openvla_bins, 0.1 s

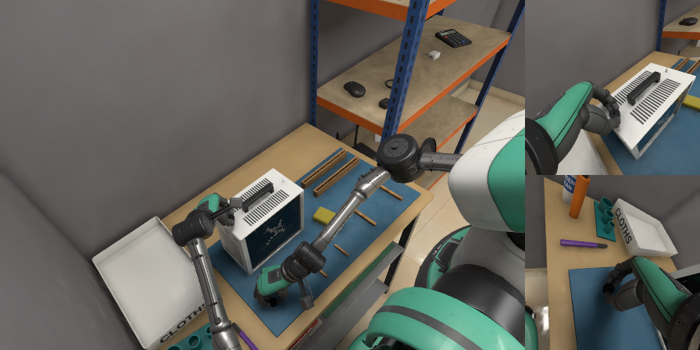R 30 354 946, 10 69 71, -99 9 5, 17, tips 15 31 124, 24 63 125, 6 63 125, -10 42 56, -22 41 51. L -88 114 902, 41 44 80, 35 74 -58, 15, tips 14 -33 124, 23 -59 125, 6 -65 126, -10 -43 56, -22 -42 51. Base. Camera 957, -10 -69 -72

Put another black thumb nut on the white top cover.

128 128 128 128 128 128 5 128 128 128 128 128 128 128 128 128 129 129 128 128 128 128 128 128 128 128 128 128 0 128 128 128 128 128 128 128 128 128 128 128 128 128 128 128 128 128 128
